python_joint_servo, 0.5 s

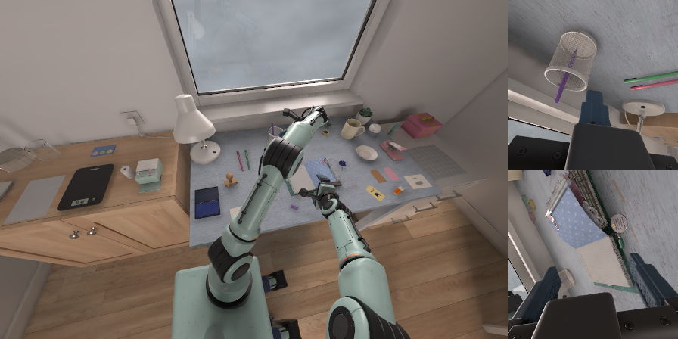R joints -55 52 -5 82 12 8 54, 314 373 93, 27 71 -65, -23 -60 -76, 94. L joints 22 24 -24 64 -38 70 -79, 237 662 149, -35 52 -78, -75 -65 -9, 0. Torso joints 200. Camera -27 72 723, 12 58 -81, 98 -20 0
right.servo_j([-0.968, 0.910, -0.081, 1.438, 0.206, 0.145, 0.950])
right.gripper.move(0.094)
left.servo_j([0.390, 0.412, -0.423, 1.119, -0.666, 1.216, -1.375])
left.gripper.move(0.000)
torso.move(0.200)

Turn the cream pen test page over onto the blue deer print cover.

left.servo_j([0.338, 0.336, -0.405, 1.258, -0.464, 1.311, -1.018])
